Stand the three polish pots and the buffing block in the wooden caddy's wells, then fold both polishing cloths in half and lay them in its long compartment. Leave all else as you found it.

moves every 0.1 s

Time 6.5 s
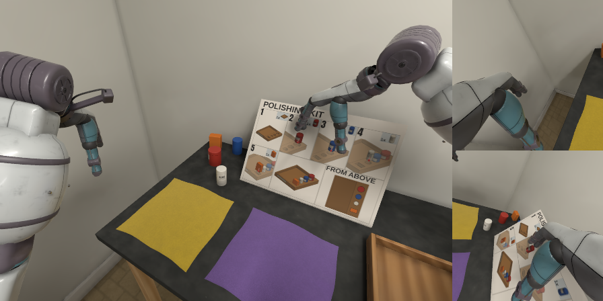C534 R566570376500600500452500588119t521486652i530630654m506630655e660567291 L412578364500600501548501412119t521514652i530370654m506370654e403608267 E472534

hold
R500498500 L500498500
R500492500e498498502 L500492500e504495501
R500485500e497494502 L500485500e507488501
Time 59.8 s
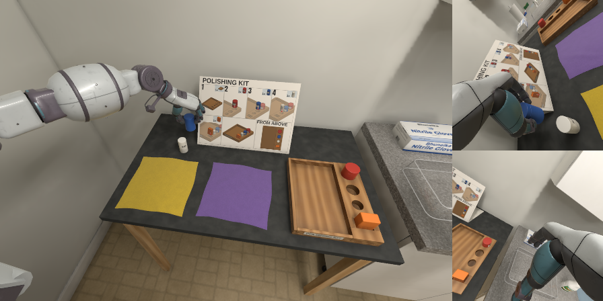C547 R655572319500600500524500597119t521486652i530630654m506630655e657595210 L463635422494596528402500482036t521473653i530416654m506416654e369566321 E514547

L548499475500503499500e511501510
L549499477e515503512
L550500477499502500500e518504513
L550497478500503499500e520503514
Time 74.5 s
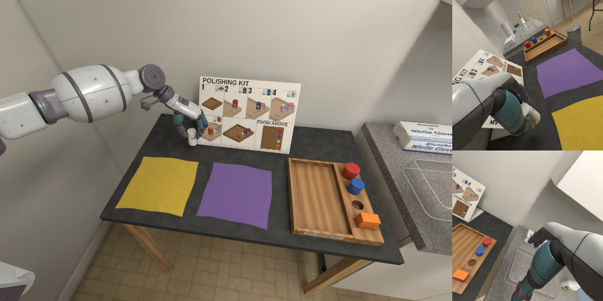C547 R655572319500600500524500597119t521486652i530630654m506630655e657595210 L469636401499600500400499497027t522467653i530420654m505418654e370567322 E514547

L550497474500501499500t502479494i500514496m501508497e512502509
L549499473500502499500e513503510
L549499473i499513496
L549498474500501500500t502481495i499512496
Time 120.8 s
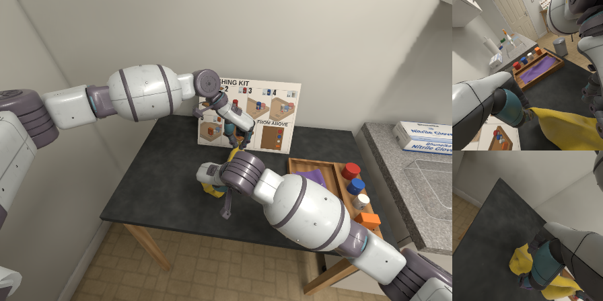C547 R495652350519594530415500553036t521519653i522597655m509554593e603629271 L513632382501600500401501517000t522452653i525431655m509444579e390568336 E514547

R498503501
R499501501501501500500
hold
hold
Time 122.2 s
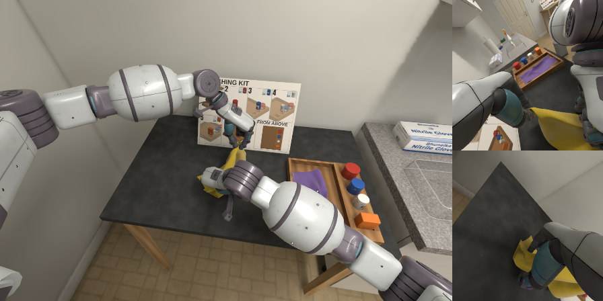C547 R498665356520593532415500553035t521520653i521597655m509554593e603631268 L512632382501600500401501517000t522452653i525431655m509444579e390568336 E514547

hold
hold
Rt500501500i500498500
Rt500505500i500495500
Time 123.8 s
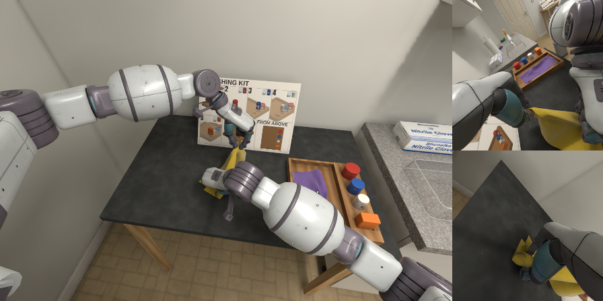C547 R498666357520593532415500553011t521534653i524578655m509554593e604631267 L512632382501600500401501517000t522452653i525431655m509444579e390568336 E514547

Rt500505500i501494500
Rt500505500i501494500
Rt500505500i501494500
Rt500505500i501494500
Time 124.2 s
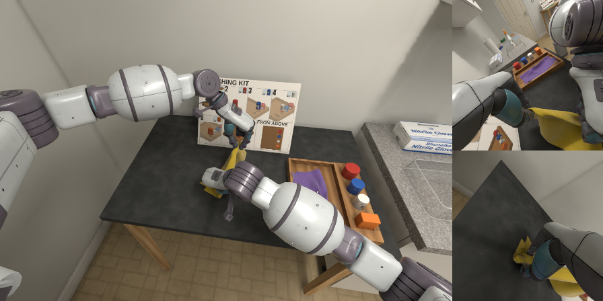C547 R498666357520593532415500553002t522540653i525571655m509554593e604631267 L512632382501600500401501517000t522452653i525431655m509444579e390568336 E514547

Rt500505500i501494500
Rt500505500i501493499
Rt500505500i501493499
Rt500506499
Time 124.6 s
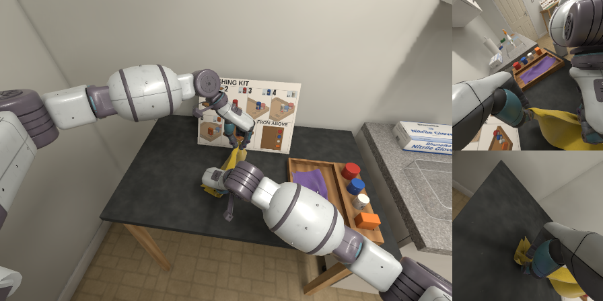C547 R498666357520593532415500553000t521544654i526565655m509554593e604631267 L512632382501600500401501517000t522452653i525431655m509444579e390568336 E514547

Rt500507499i500499499
Rt500507498i500494498m500500499
Rt501512496i501487496m500500496
Rt502516494i503481494
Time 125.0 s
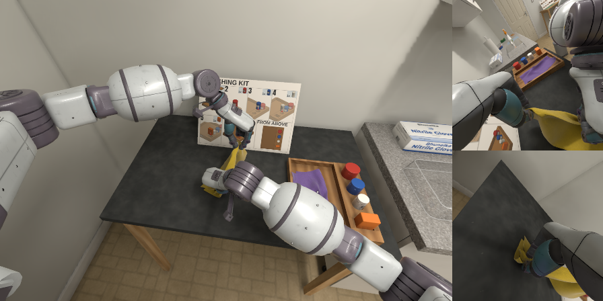C547 R498666357520593532415500553000t521546654i525566655m509554591e604631267 L512632382501600500401501517000t522452653i525431655m509444579e390568336 E514547

Rm500500496
Rt502519494m500500496
Ri503483494m500500496
Rm500500496
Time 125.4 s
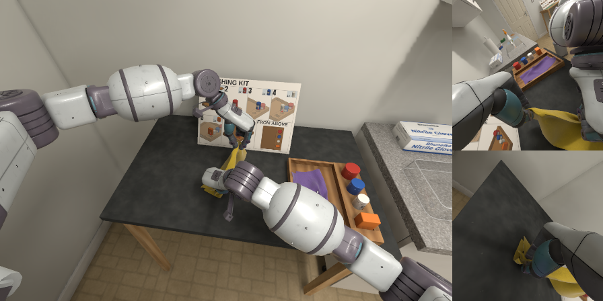C547 R498666357520593532415500553000t522544654i526564655m509554586e604631268 L512632382501600500401501517000t522452653i525431655m509444579e390568336 E514547

Ri502483493m500500496
Rt501521493i501483493m500500496
Rm500500496
Rm500501497
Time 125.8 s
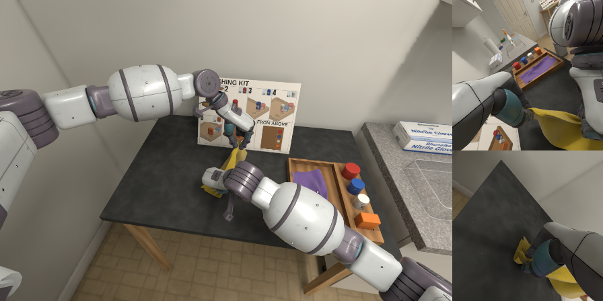C547 R498666357520593532415500553000t522546654i527565655m509555581e604631267 L512632382501600500401501517000t522452653i525431655m509444579e390568336 E514547

hold
hold
hold
hold
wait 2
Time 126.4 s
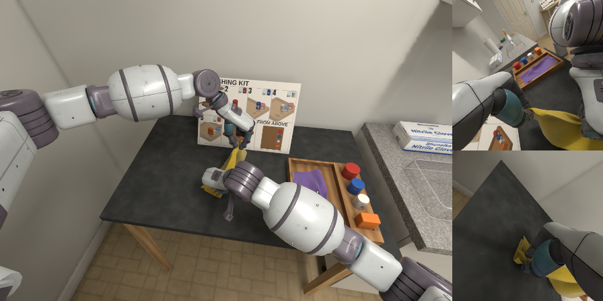C547 R498666357520593532415500553000t522546654i528565655m509555579e604631267 L512632382501600500401501517000t522452653i525431655m509444579e390568336 E514547

R503492496497497501500
R506483491494494502500
R508475489492491503500
R508473487491490504500
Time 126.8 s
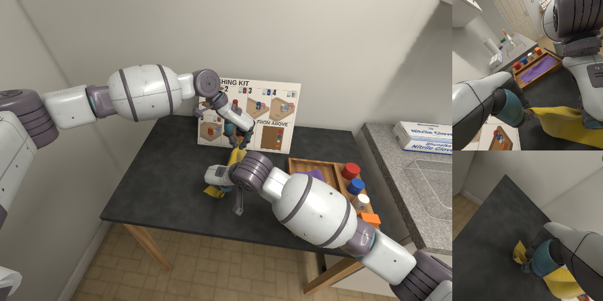C547 R500658353514596526411501545000t522546654i528565655m509555579e608626270 L512632382501600500401501517000t522452653i525431655m509444579e390568336 E514547

R509472487490489504500
R509472487489489503500
R509471486489489503500
R509471486490489504500
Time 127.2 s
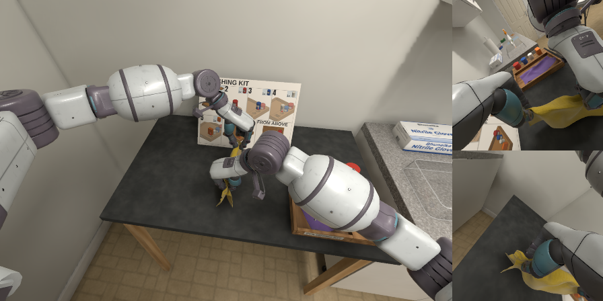C547 R503646346506599514405502530000t522546654i528565655m509555579e616618274 L512632382501600500401501517000t522452653i525431655m509444579e390568336 E514547

R509472487490490504500
R509474488490490503500
R507478491492491502500
R504484493494494502500
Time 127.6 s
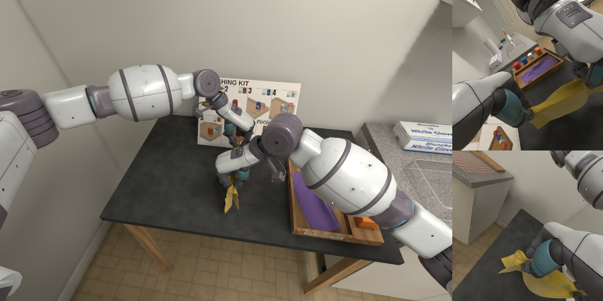C547 R506636342501600504402500517000t522546654i528565655m509555579e620611277 L512632382501600500401501517000t522452653i525431655m509444579e390568336 E514547

R502491496496497501500
hold
hold
hold
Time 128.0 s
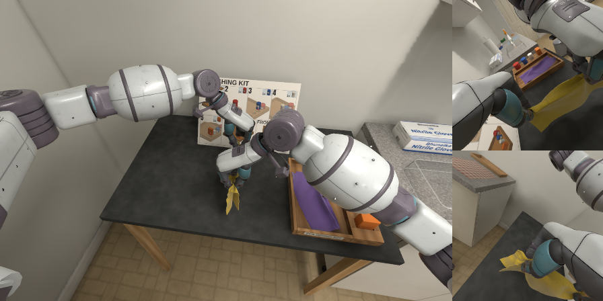C547 R507634340500600501401500515000t522546654i528565655m509555579e620610277 L512632382501600500401501517000t522452653i525431655m509444579e390568336 E514547

hold
hold
hold
hold
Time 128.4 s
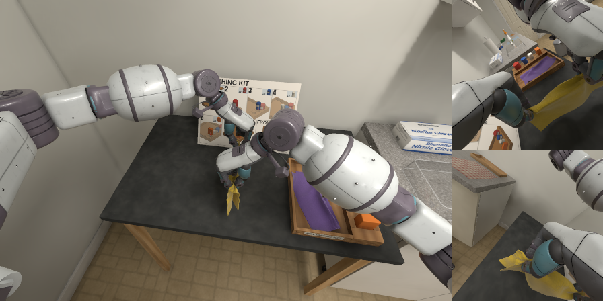C547 R507634340500600500401500515000t522546654i528565655m509555579e620610277 L512632382501600500401501517000t522452653i525431655m509444579e390568336 E514547

hold
hold
hold
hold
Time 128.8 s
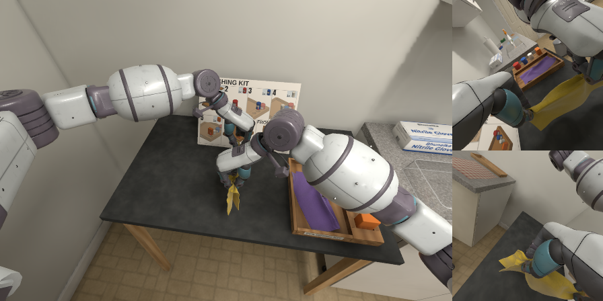C547 R507634340500600500401500515000t522546654i528565655m509555579e620610277 L512632382501600500401501517000t522452653i525431655m509444579e390568336 E514547

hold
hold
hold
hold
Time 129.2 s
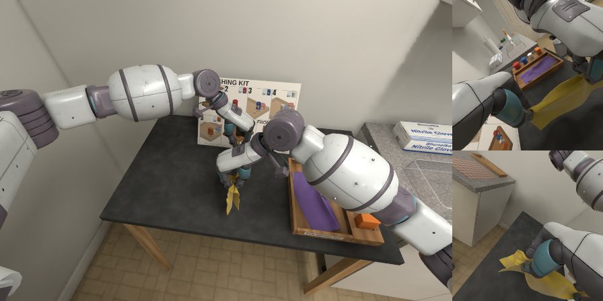C547 R507634340500600500401500515000t522546654i528565655m509555579e620610277 L512632382501600500401501517000t522452653i525431655m509444579e390568336 E514547

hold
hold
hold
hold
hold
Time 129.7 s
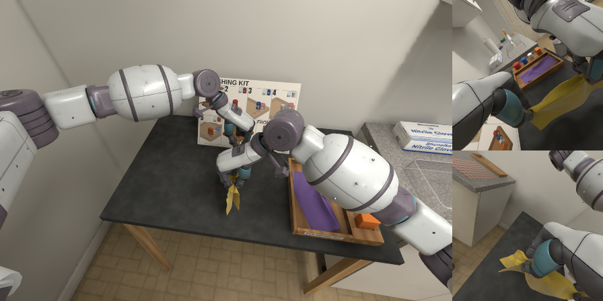C547 R507634340500600500401500515000t522546654i528565655m509555579e620610277 L512632382501600500401501517000t522452653i525431655m509444579e390568336 E514547

R516503499 L515503500500500498500
R533506499 L532506499499500497500
R545508498 L544508497499500497500t500493498
R549509498 L548508498500500496500t500494498e531510512
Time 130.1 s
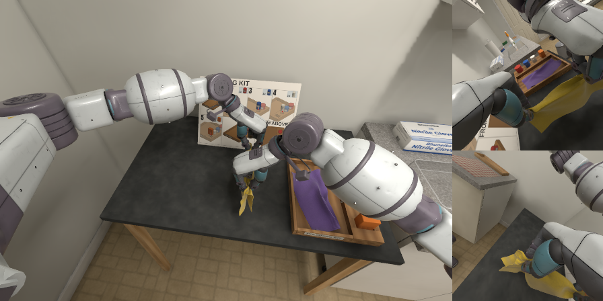C547 R521637339500600501401500515000t522546654i528565655m509555579e627609270 L527634382505600498402506517000t522452653i525431655m509444579e397572338 E514547

R549509498 L548509497500500496500t500493498e533509511
R547510498499500500500 L547509497500500496500t500491497i501508497e534511510
R546510497 L546510497500500495500t501490497i502510497e534513508
R546512496 L545512496500499495500t501488496i502511496
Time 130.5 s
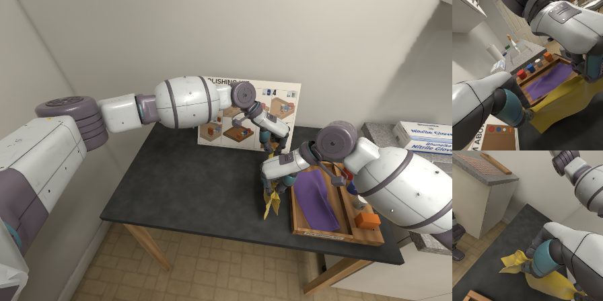C547 R541641338500600500401500515000t522546654i528565655m509555579e639605257 L547639380511599497402512517000t522452653i525432655m509444579e413577343 E514547

R545513496 L543512495500499496500t501487496i502513496
R543513494 L542513494500500496500t501485495i502514495
R541513493 L540513493500500495500e530514501
R539511494 L539511493500500495500e529512501
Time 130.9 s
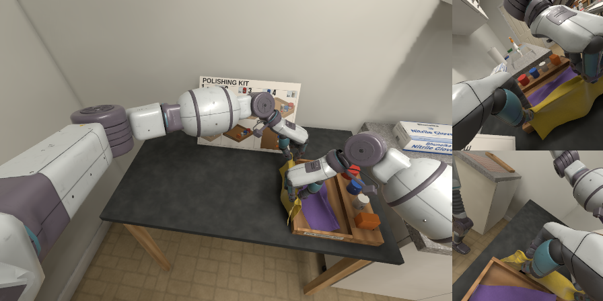C547 R560646336500600500401499515000t522546654i528565655m509555579e647601245 L565644378517598496403518516000t522452653i525432655m509444579e426583344 E514547

R538509495 L537510494500500496500e528511500
R537510494 L536510494500500496500e528513499
R537509495 L536509495500500495500e528512497
R536510495 L535509495500500496500t501489497i502510497
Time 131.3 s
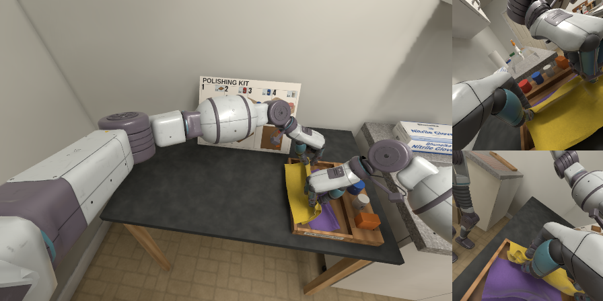C547 R576650334500600500401500515000t522546654i528565655m509555579e653597236 L582648375523597495404524517000t522452653i525432655m509444579e439588344 E514547

R534511495 L533511494500499497500t501488496i502511496
R531512495 L530512495t501486495i502513495
R527513496 L527514496t501484495i502515495
R525515497e505494491 L525515496t501487496i502512496
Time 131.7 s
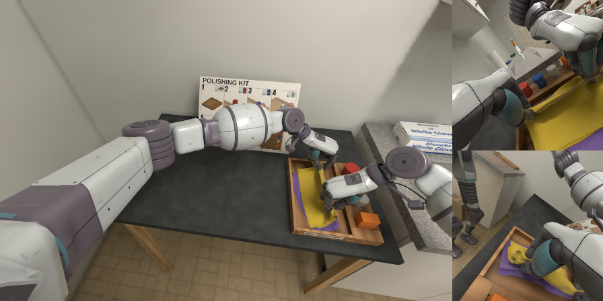C547 R589656332500600501401500515000t522546654i528565655m509555579e655595229 L595654374525597495405525516000t522452653i525432655m509444579e452593342 E514547

R520517497 L521517496t501488496i502511496
R515516497 L515515498t501489497i502510497
R508509499 L508509499t500492498i501507498
R503503500
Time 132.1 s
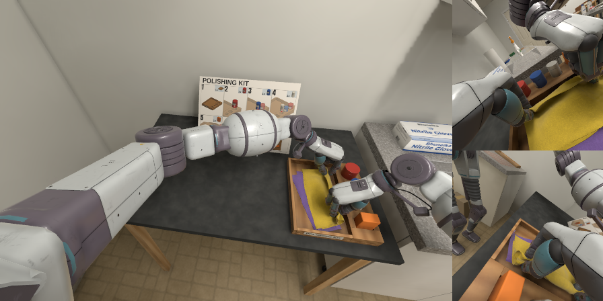C547 R594661331500600500401500515000t522546654i528565655m509555579e656594227 L600659372525597495405525516000t522452654i525432655m509444579e459596340 E514547

hold
hold
hold
hold
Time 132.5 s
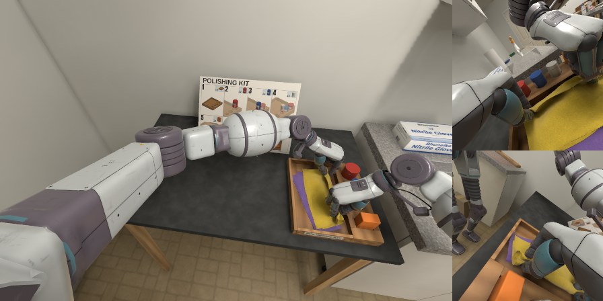C547 R595661331500600500401500515000t522546654i528565655m509555579e656594227 L600659372525597496405526516000t522452654i524432655m509444579e459596340 E514547

Rt501517495i500484494m500500501 Lt500493498i501506498m500500501
Rt500508497i498494497m500499506 Lt500499499i500501499m500499504
Rt500498499i497506499m500500507 Lt500506499i500495499m500499508
Rt501494499i498510499m500498510 Lt500508500i499493500m500501508
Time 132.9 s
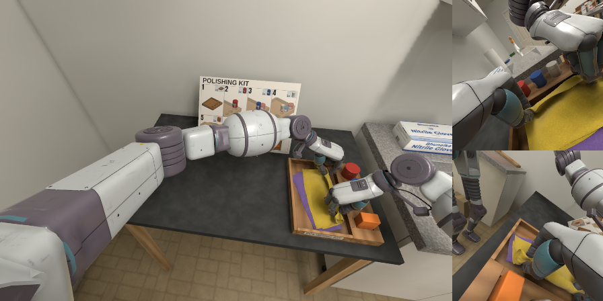C547 R595661331500600500401500515000t521546653i525568654m509555585e656594227 L600659372525597496405526516000t522454653i524429654m509444584e459596340 E514547

Rt501493500i498511500m500500509 Lt500508500i499492500m500501506
Ri499507500m500500503 Li499496500m500501503
Ri500502500m500501503 Lt500501500i500499500m500500503
Lm500500503
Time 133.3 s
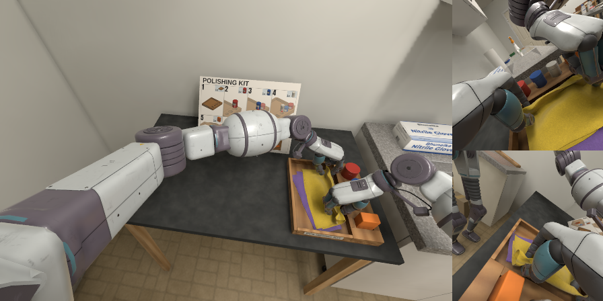C547 R595661331500600500401500515005t521540653i524576654m509554592e656594227 L600659372525597496405526516005t522460653i524424655m509445590e459596340 E514547

R502499500499500497500 L502499500500500497500
R505497499499500491500 L506498499499500492500m500500502e498512494
R507494499498500487500 L508496498498500488500m500501502e497520490
R508492499498500486500 L509493499498500486500e497524487
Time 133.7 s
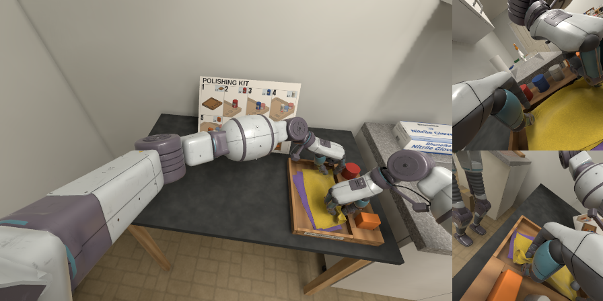C547 R597660330511599499402511515004t521542653i524576654m509555593e657592229 L603657372535594494408535515005t522460653i524424655m509445592e458600338 E514547

R508488499498500488500t500498501 L507490499498500487500e497521488
R506484499498500491500t500498501 L504485499498500490500
R500477500499500494500t500505499i500495499m500500498 L500477500499500494500
R492470500t501512497i501489497m500499496 L494470500
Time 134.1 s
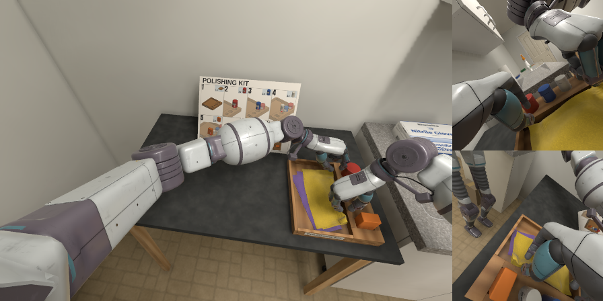C547 R599653330525597496404525515003t522542653i524575654m509555593e658589232 L605651371548587492414549514004t522460653i524424655m509446593e456606334 E514547

R483464499t501508498i501492498m500500497 L484464500500500499500t500504500i500496500
R474462497t500495500i499505500m500500499 L473462498t500507500i499493500e466482511
R466465496t499482502i497517502m500500502 L465466496t500510500i499490500e459483510
R462468496t499480502i497519502m500500503 L462467496t500509500i499491500e457484507
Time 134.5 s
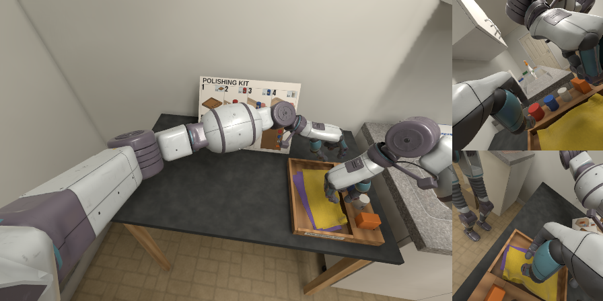C547 R587635329525597497404526515009t521538653i523580654m509554591e658586237 L593633371549587493414549514017t521468653i523416655m509446593e443599339 E514547

R464474495 L464474495e461488503
R471478496 L471478497t500503500e469489502
R481485497 L481486498
L492495498
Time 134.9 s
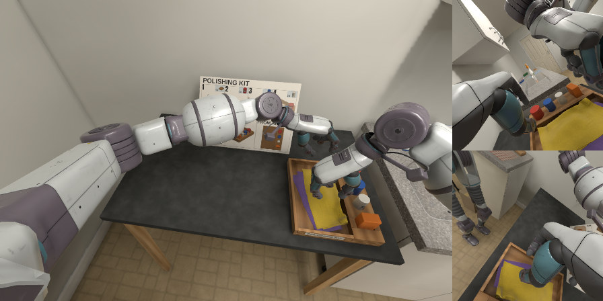C547 R576627327526597496404526514023t521528653i522588655m509554593e656587244 L582625369549587492414549514023t521472653i523412655m509446593e429594340 E514547

hold
hold
hold
hold
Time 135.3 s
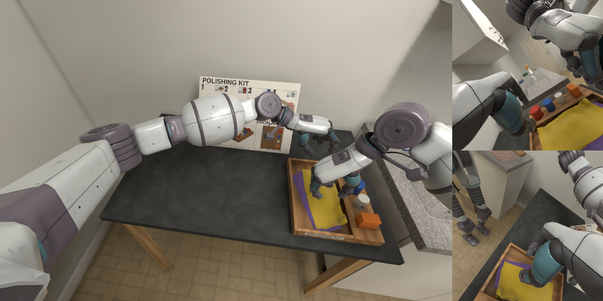C547 R576627327525597496404526514023t521528653i522588655m509554593e655587244 L582625369549587492414549514023t521472653i523412655m509446593e428594340 E514547

hold
R499500501 L499499501
R499500501
L499500501
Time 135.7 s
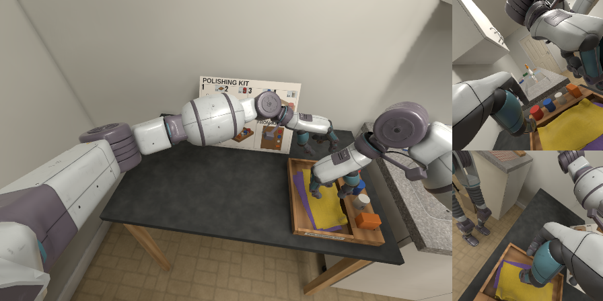C547 R576627327525597496404526514023t521528653i522588655m509554593e655587244 L581625369549587492414549514023t521472653i523412655m509446593e428594340 E514547

hold
hold
hold
hold
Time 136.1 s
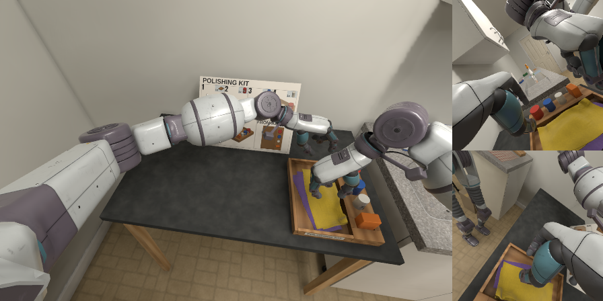C547 R576627327525597496404526514023t521528653i522588655m509554593e655587244 L581625369549587492414549514023t521472653i523412655m509446593e428594340 E514547

hold
hold
hold
hold
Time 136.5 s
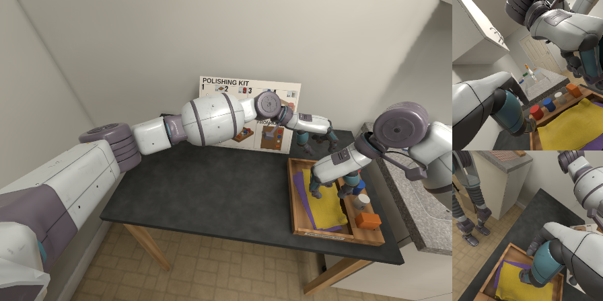C547 R576627327525597496404526514023t521528653i522588655m509554593e655587244 L581625369549587492414549514023t521472653i523412655m509446593e428594340 E514547

done
